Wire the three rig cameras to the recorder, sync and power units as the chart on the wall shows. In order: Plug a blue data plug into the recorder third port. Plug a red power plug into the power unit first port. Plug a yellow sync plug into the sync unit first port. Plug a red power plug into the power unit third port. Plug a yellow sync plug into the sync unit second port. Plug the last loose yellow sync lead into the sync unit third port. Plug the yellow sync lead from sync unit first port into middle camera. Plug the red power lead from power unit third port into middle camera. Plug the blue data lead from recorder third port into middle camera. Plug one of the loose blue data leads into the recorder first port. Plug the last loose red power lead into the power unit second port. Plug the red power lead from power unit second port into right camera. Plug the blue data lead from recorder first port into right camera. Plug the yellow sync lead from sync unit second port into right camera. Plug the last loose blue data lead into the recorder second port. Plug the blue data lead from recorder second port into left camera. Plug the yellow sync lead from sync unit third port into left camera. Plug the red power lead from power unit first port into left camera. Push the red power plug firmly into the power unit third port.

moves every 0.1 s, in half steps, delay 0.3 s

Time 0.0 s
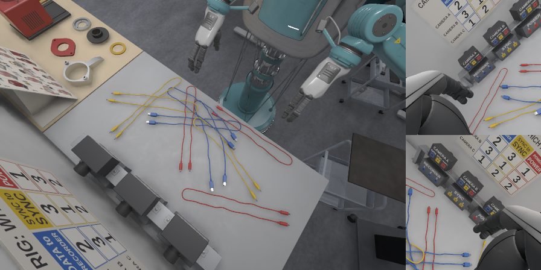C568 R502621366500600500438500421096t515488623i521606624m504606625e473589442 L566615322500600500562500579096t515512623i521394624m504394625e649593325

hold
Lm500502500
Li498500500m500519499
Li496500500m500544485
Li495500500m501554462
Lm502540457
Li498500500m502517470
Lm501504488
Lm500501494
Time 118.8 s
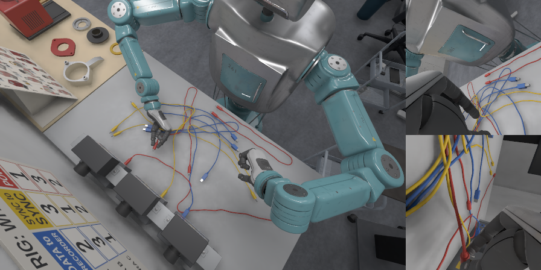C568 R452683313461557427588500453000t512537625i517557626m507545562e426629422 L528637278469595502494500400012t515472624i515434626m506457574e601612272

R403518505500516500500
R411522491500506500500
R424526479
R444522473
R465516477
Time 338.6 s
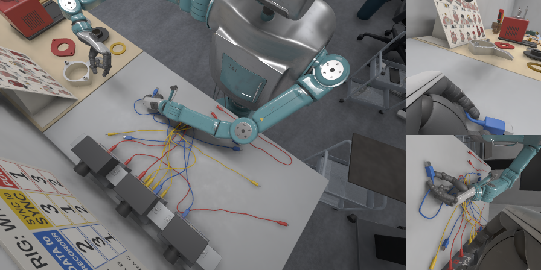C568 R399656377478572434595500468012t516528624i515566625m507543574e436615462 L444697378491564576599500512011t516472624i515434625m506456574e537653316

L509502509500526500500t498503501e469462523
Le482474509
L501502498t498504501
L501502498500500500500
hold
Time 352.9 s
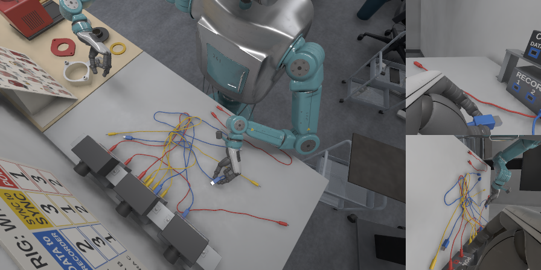C568 R399656377478572434595500469012t516528624i515566625m507543574e421615474 L517686278439561450437500577003t518466624i518442626m507454562e600673315

L496504463498494495500
L495504451496492494500
L495504449496492494500
L494506448496490494500
L492506447497490492500e473494483
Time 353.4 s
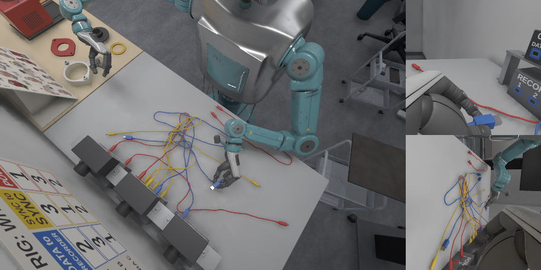C568 R399656377478572434595500469012t516528624i515566625m507543574e421615474 L517687273442562447435503576003t518466624i518442626m507454562e599673314

L492506447497492492500e474492481
L491506449496492494500e474494485
L491508454496492494500e472496489
L491506458496494494500
L494504475
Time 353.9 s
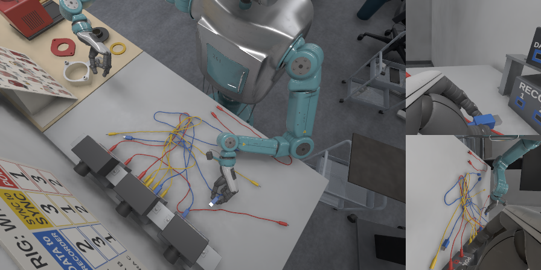C568 R399656377478572434595500469012t516528624i515566625m507543574e421615474 L515689259450564441429509570003t518466624i518442626m507454562e593671310

L499500493500498500500
hold
L500500500
L499502497
L494504484502498501500
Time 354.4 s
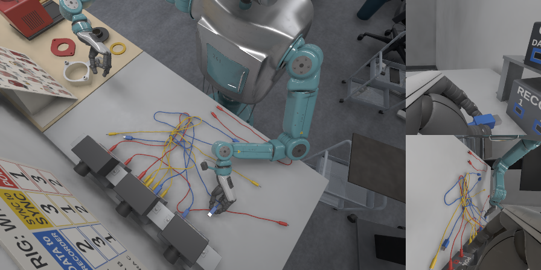C568 R399656377478572434595500469012t516528624i515566625m507543574e421615474 L514690252455564438427513567003t519466624i518442625m507454562e588671309

L490506469503496504500
L486508460504494506500
L484508459504492506500
L481506465503494504500
L485504471503496504500
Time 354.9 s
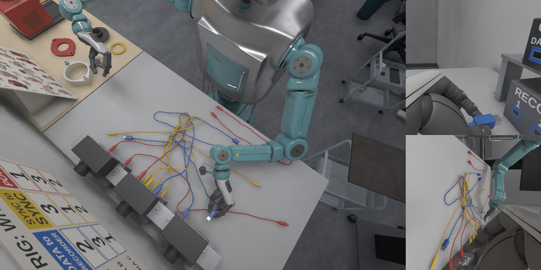C568 R399656377478572434595500469012t516528624i515566625m507543574e421615474 L512691247455564438425511565003t519466624i518442625m507454562e586671308

L491502482
hold
L500500500
hold
hold
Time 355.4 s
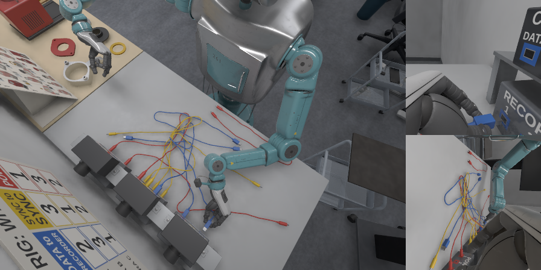C568 R399656377478572434595500469012t516528624i515566625m507543574e421615474 L509692240455564438422506562003t519466624i518442625m507454562e579670307

L498502495498502499500
L495504491496504500500
L495504491e499494493
L494502493500500500500
L493498492502498501500
L493500492503498504500
hold
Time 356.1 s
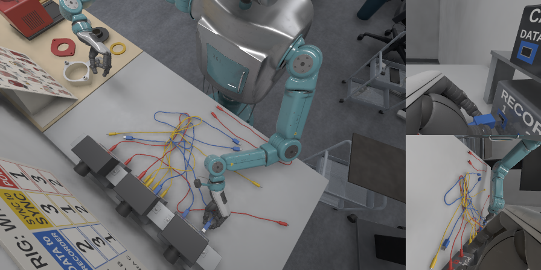C568 R399656377478572434595500469012t516528624i515566625m507543574e421615474 L508693239454563437423508564003t519466624i518442625m507454562e579670307

Lt501480493i502520491m500501501
Lt501476491i503524489
Lt501472489i502528486
L496498498t502467484i503532481
L496500494503496504500t504464481i508534480
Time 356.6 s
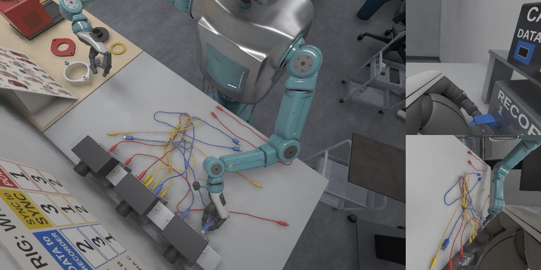C568 R399656377478572434595500469012t516528624i515566625m507543574e421615474 L507693237454563438422505563002t519466624i519442626m507455562e577669306

L494500490506494507500t504462480i508535479
L494500490504496506500
hold
hold
hold
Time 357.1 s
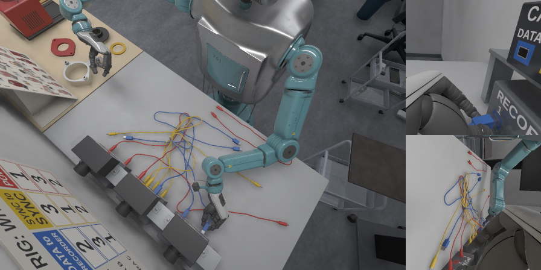C568 R399655377478572434595500469012t516528624i515566625m507543574e421615474 L506693237454564438421502561001t518466624i516443625m507455563e576669306

L494498488503500504500
L492498485506500507500
L491498487506500507500
hold
hold
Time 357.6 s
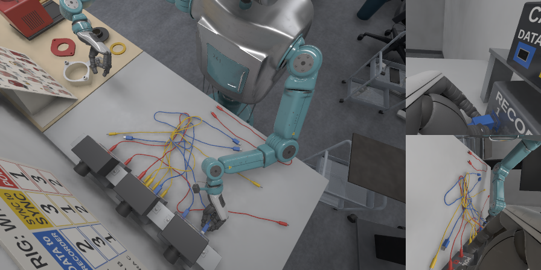C568 R399656377478572434595500469012t516528624i515566625m507543574e421615474 L506692236453564439420499561001t517466624i516443625m507455563e576669306

hold
L492498489500500504500
L489498486502500505500
L489498486502500505500
Lt505462480
hold
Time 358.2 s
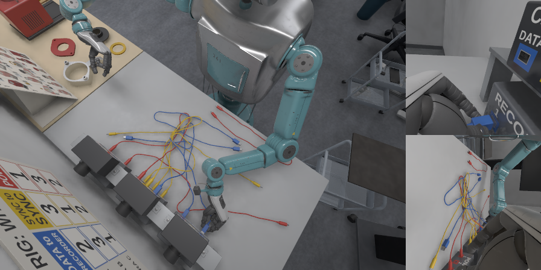C568 R399655377478572434595500469012t516528624i515566625m507543574e421615474 L506692236451564440420496560001t516466624i516443625m507455563e576669306

hold
L486500487503498504500t507461479i508537477
L484500486504496506500t508461478i508538476
L485500489502496505500
L488500492
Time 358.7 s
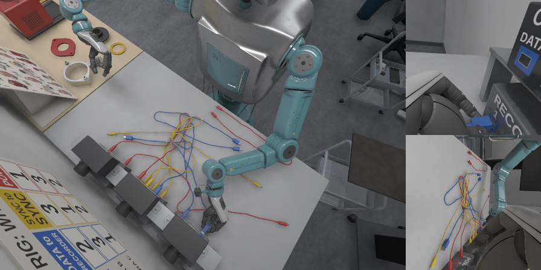C568 R399655377478572434595500469012t516528624i515566625m507543574e421615474 L506692235450563441420493560001t513465624i516442625m507455563e575669306

hold
hold
L494500495495506496500
L497500496493512492500
L500500500489514490500
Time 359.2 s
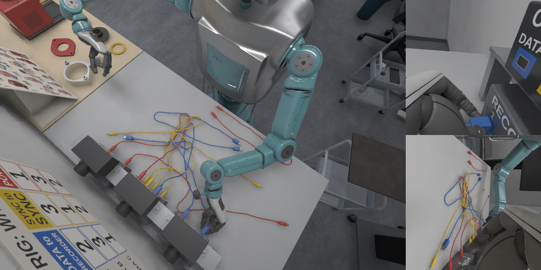C568 R399655377478572434595500469012t516528624i515566625m507543574e421615474 L505692234451564441418490557001t512464623i516442625m507455563e573669306

L504500502489512490500
L502500501494508493500
hold
hold
Lt504469485i506530484
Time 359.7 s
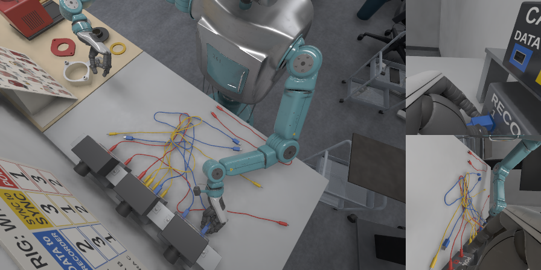C568 R399656377478572434595500469012t516528624i515566625m507543574e421615474 L505692235450563440423499563001t514465624i516442625m507455563e576669306

Lt501489496i502511496
Lt500501500i500499500
Lt500501500i500499500
Lt500501500i500499500
Lt500501500i500498500
Lt500505500i499495500m500500502
Li499494500
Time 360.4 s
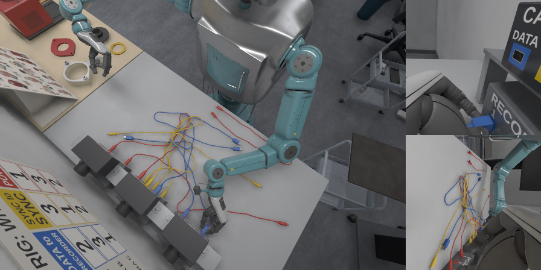C568 R399656377478572434595500469012t516528624i515566625m507543574e421615474 L505692235450563441424500565005t515468624i516440625m507455563e577669306

Li499497500m500501507
Lt501501500m500501504
Lt501499500m500502505
Lm500501504
hold
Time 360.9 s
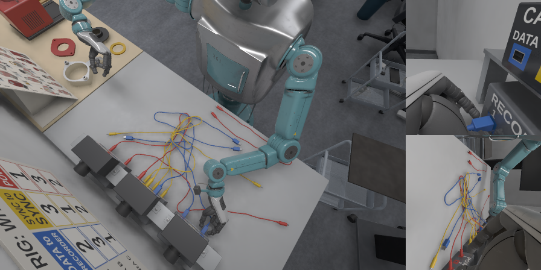C568 R399656377478572434595500469012t516528624i515566625m507543574e421615474 L505692235450563441424500565012t514473624i515435625m507456566e577669306

hold
L503498504m499499502
L511484519
L522472533501502498500e530496497
L521472534506508487500m500499501
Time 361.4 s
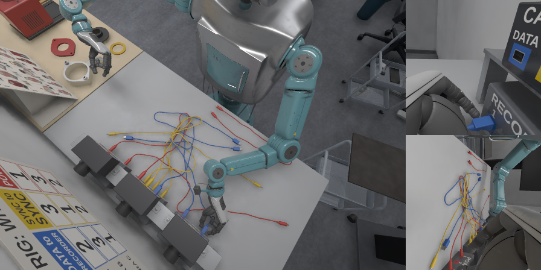C568 R399656377478572434595500469012t516528624i515566625m507543574e421615474 L505692235450563441424500565010t515472624i515435625m507458572e577669306

L514476527512514475500
L509478522519520465500m500500501
L509478524524526458500
L510478527526532455500
L508478530527536453500e499460469
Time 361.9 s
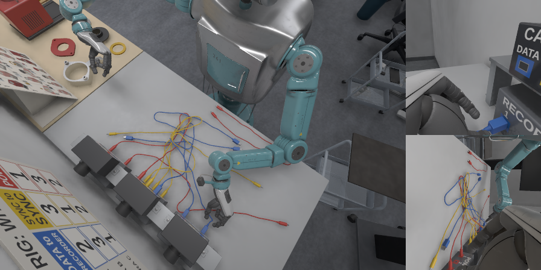C568 R399656377478572434595500469012t516528624i515566625m507543574e421615474 L510686242454573449429505570011t515472624i515435625m506456574e583667304

L507480532529540454500
L507482532530542455500
L504484533530542456500
L504486533529544458500
L503488535529546463500
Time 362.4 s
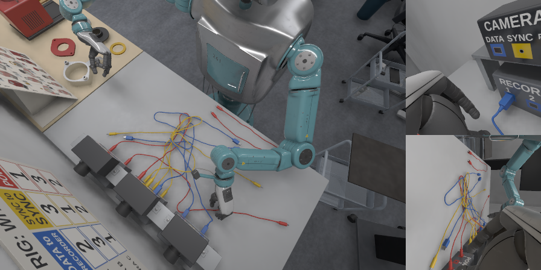C568 R399656377478572434595500469012t516528624i515566625m507543574e421615474 L513682252479596480459510591011t515472624i515435625m506457574e583658297

L503488535530548465500
L501490536530550465500e486468482
L500490538531550468500e489454477
L500490538530550470500e496444476
L502492538531552473500e497440479
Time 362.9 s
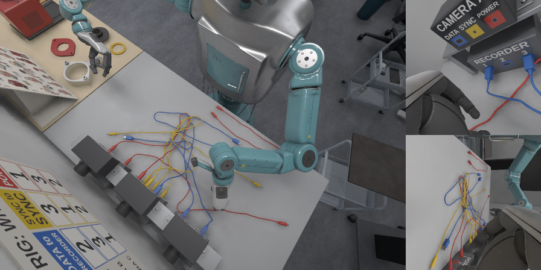C568 R399656377478572434595500469012t516528624i515566625m507543574e421615474 L515678261509599506496494600011t515472624i515435625m506457574e579651292

L502494538531554477500e498440481
L501496540532554480500e497444483
L500496542531556481500e493446486
L500496542530556483500e492452489
L502494543531556486500e489470495
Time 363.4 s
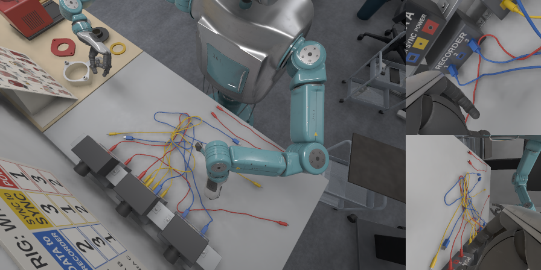C568 R399656377478572434595500469012t516528624i515566625m507543574e421615474 L517676273545587519541461583011t515472624i515435625m506457574e578636287

L501496545532556489500e489490499
L501498545532558493500
L501498540529554494500
L501498527518534495500
L500500509507512499500
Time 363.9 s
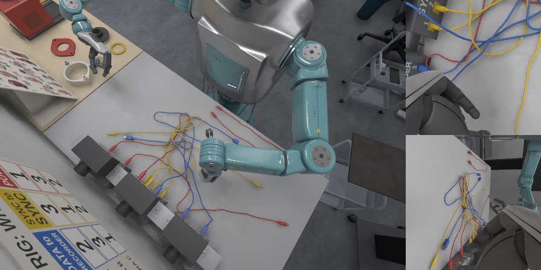C568 R399656377478572434595500469012t516528624i515566625m507543574e421615474 L518674284565575513566436539011t515472624i515435625m506457574e575627284

L500500500
hold
L501500503503504499500
L502498519512524499500e498490499
L503498537524546500500e496486498
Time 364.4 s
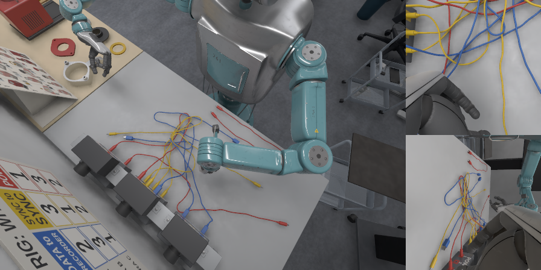C568 R399656377478572434595500469012t516528624i515566625m507543574e421615474 L518674288568573507571432516011t515472624i515435625m506457574e574628285

L501496545530556503500e496494498
L503498546531558506500e496506500
L504498544530558507500
L505498545531558510500
L503498546532558513500
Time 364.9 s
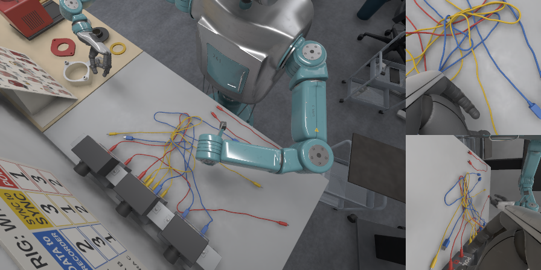C568 R399656377478572434595500469012t516528624i515566625m507543574e421615474 L519673296568573496571432481011t515472624i515435625m506457574e573626284

L504498544531556515500
L504498542530556516500
L506500543531556519500
L506500543532554522500
L505500540530552525500
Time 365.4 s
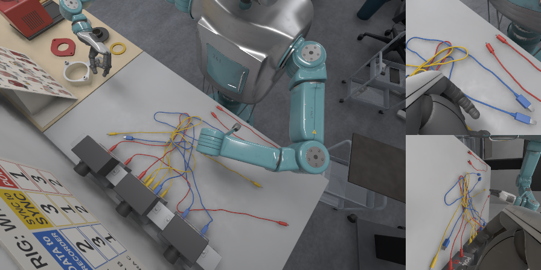C568 R399656377478572434595500469012t516528624i515566625m507543574e421615474 L519673307554583485553452430011t515472624i515435625m506457574e573630285

L505502540529552527500
L505502540530550530500e515518505
L506504538529550532500e517518506
L506506538530548534500e519524507
L504508537529546536500
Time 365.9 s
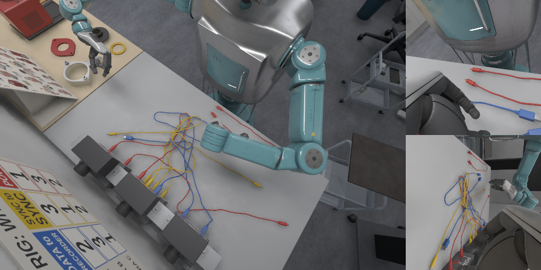C568 R399656377478572434595500469012t516528624i515566625m507543574e421615474 L520674318526596489517484403011t515472624i515435625m506457574e576636286

L503508535528546540500
L505508536529544542500
L504510537529542542500
L503514535528540544500
L502516534529538547500
